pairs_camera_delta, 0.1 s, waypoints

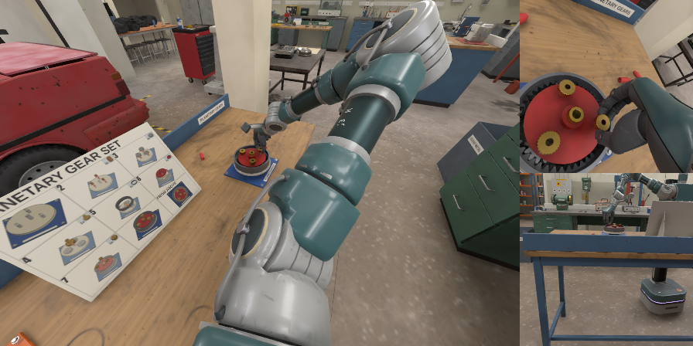R 2 -108 749, 0 69 72, -37 -67 64, 18, tips 12 28 124, 23 61 125, 6 60 126, -10 43 56, -22 42 51. Base. Head -78 46. Camera 1394, 0 -70 -72

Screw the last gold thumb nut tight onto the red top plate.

position x=+0 y=+1 z=+1 rotation rx=-0.2 ry=+17.3 rz=+18.4 grip=-14 thumb thumb_x=+4 thumb_y=+17 thumb_z=-5 index index_x=-1 index_y=-6 index_z=-1 middle middle_x=+0 middle_y=-7 middle_z=-3 ring ring_x=+0 ring_y=-1 ring_z=+0 little little_x=+0 little_y=+0 little_z=+0 | base forward=+0 left=+0 turn_left=+0.0 | head pan=+0.9 tilt=+0.1
